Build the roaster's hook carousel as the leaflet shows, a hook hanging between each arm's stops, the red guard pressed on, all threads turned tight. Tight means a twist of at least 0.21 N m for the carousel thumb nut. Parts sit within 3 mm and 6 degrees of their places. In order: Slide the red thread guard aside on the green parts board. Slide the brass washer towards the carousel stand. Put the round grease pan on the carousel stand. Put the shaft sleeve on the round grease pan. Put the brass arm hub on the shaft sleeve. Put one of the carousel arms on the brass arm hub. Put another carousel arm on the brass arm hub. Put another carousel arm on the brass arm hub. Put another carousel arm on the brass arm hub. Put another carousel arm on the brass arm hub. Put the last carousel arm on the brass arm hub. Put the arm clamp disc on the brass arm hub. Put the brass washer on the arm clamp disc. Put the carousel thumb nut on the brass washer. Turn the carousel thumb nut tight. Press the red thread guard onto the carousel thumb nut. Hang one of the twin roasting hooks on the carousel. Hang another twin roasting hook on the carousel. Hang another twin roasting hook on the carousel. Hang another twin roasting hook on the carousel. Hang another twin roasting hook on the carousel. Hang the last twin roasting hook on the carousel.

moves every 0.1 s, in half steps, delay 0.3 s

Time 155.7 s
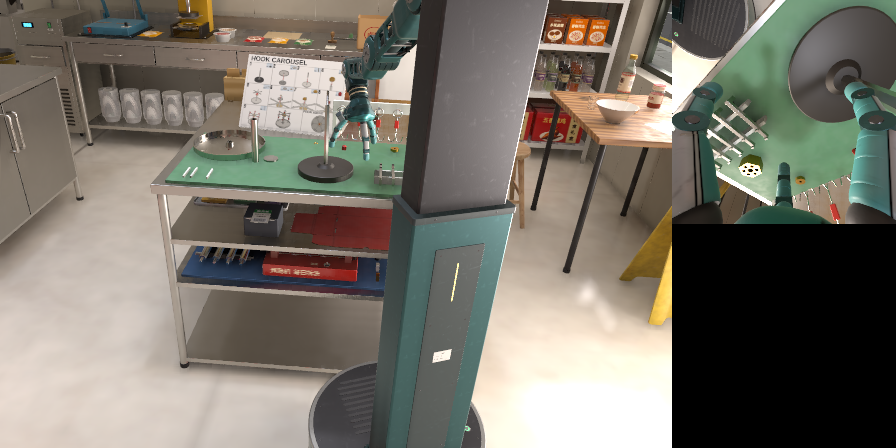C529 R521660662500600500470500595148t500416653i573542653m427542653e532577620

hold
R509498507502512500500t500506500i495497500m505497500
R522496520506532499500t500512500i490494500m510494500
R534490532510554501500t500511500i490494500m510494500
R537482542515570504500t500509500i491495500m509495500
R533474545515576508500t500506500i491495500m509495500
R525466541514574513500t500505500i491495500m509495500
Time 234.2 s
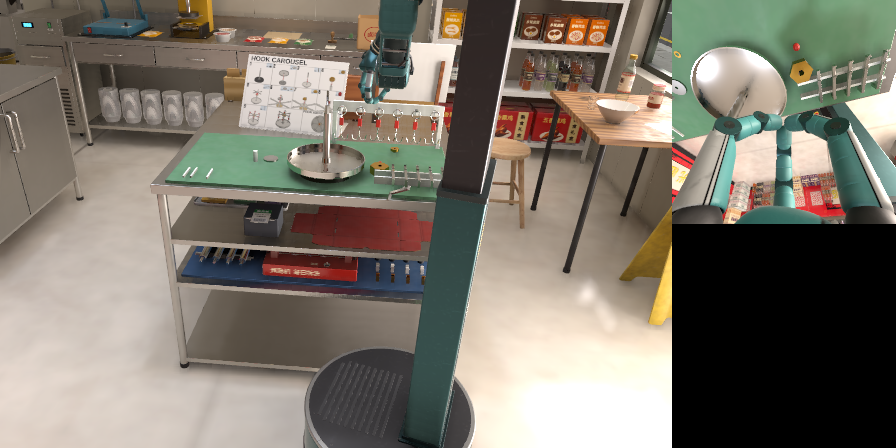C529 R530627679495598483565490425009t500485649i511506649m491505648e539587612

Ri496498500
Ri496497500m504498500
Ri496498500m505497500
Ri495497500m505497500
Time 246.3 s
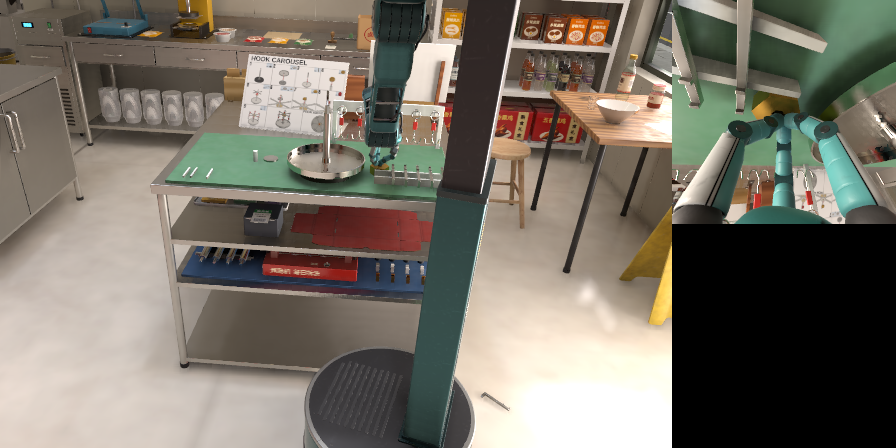C529 R540676673485594531406476526000t500492653i506504653m493504654e533622594

R507514507t500512493i486492491m515491489
R512514515t500521488i477487482m525485480
R516512520t500524485i473484478m529483475
R517512522
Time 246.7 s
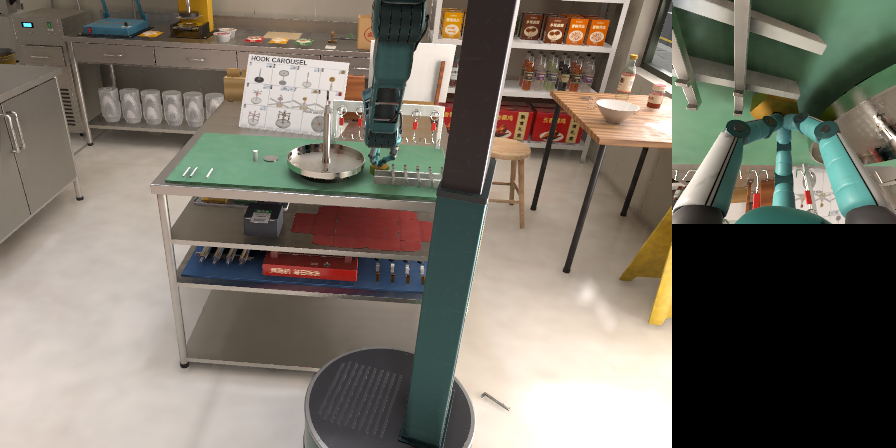C529 R540677673485594531406476526000t500492652i506503652m493504653e533622593

R517512524m529483475
R518514520t500522486
R520514516m530483475
R522514514t500523486
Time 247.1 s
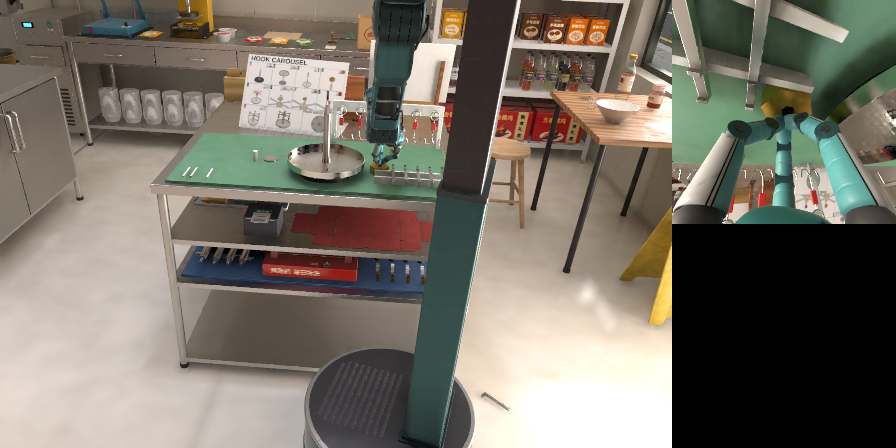C529 R543677676485594531406476526000t500495651i506503651m494503652e534620597

R526514513t500521488i474485480m528484478
R528514515t500517491i479488485m524486483
R526512515i480488486m523487484
R528504513t500519489i478488484m524486482
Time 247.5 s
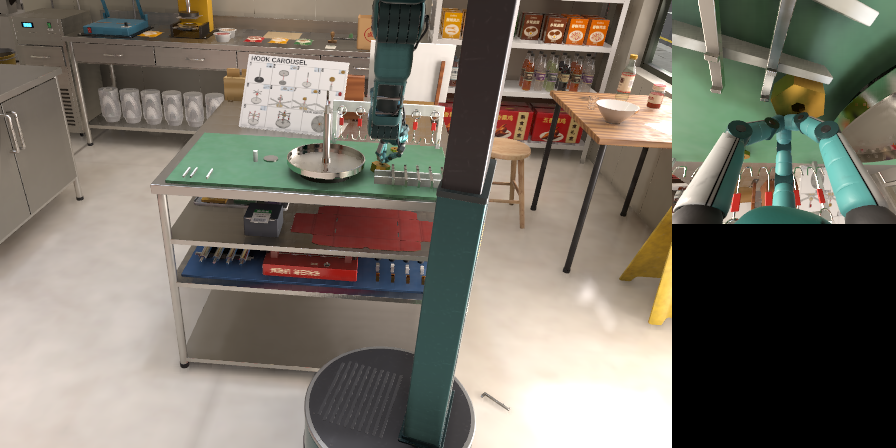C529 R547677679485594531406476526000t500494651i505503651m494503652e535618600

R530498513i477487483m525486481
R534496516t500520488i476486482m526485480
R538498520t500521487i475486481m527485479
R541500522t500522487i475485480m528484478
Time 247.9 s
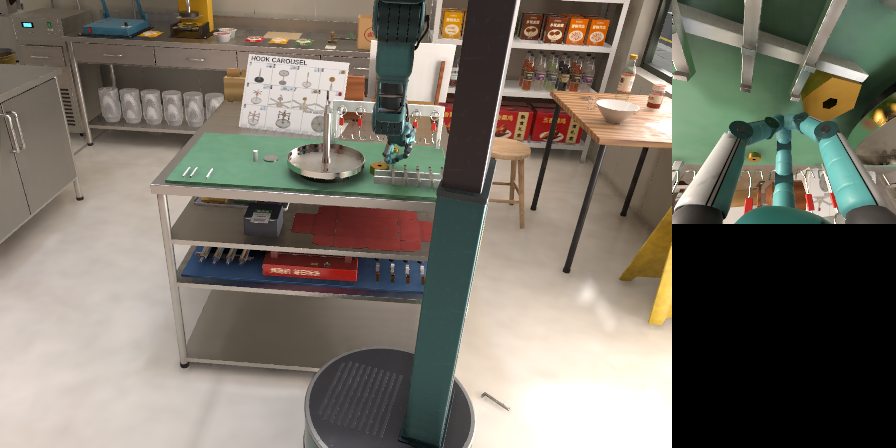C529 R552679682485594530406476526000t500494652i506503652m494503653e538616603

R540502520t500519488i477487482m525486480
R536500518t500513493i485491490m517490488
R521498510t500506497i493496496m509495495
R506496501t500503498i497498498m505497497
